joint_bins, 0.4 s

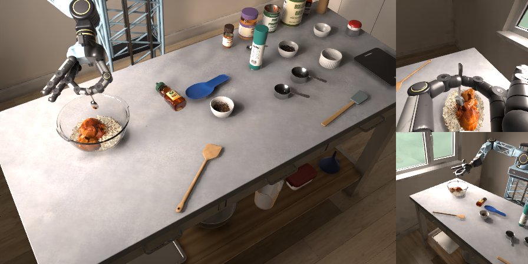R joints 102 82 78 125 23 -45 -3, 649 -472 1138, 81 -37 -45, -44 -90 -4, 0, tips 0 -12 158, 30 118 163, 0 5 160, -30 117 163. Torso joints 677. Camera 1563 -687 1959, -55 38 -74, 54 84 3

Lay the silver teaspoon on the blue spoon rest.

116 100 119 133 146 156 101 1 128 128 128 128 128 128 128 128 128 128 128 128 128
